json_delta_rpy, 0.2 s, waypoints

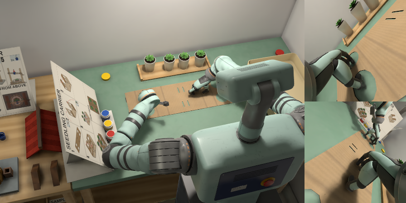R 521 -65 0, 0 0 -100, 1 100 0, 23, tips 13 14 90, 13 64 91, 5 37 63. L 524 188 -2, 4 0 -100, -100 1 -4, 23, tips 13 -15 90, 14 -64 91, 5 -37 63. Base. Camera -426 414 1363, 57 -15 -81, -24 -97 1

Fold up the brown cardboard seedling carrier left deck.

{"right": {"position": {"x": -0.3, "y": -0.8, "z": -4.6}, "rotation": {"roll": -0.3, "pitch": 0.1, "yaw": 0.1}, "grip": 0.30, "thumb": {"thumb_x": 1.0, "thumb_y": 1.0, "thumb_z": 1.0}, "index": {"index_x": -1.0, "index_y": 1.1, "index_z": 2.0}, "middle": {"middle_x": 0.0, "middle_y": 0.0, "middle_z": 0.3}}, "left": {"position": {"x": 0.4, "y": -0.3, "z": -1.0}, "grip": 0.22, "thumb": {"thumb_x": 1.0, "thumb_y": -4.0, "thumb_z": 0.0}, "index": {"index_x": 0.0, "index_y": 5.0, "index_z": 0.0}, "middle": {"middle_x": 0.0, "middle_y": 0.0, "middle_z": 0.1}}, "base": {"forward": 0.1, "left": -0.1, "turn_left": 0.0}}
